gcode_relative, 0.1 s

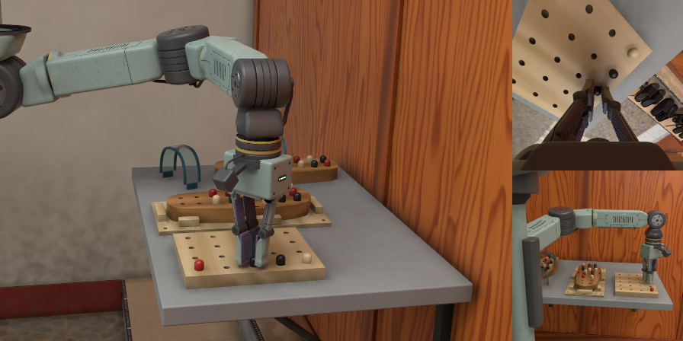R 646 -440 42, 0 0 -100, 69 -72 0, 11. Camera 483 -1427 465, 15 95 -29, 99 -15 3

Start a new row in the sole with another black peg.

G91 G1 X0.0 Y0.0 Z4.0 A0.0 B0.0 C0.0 S0.2
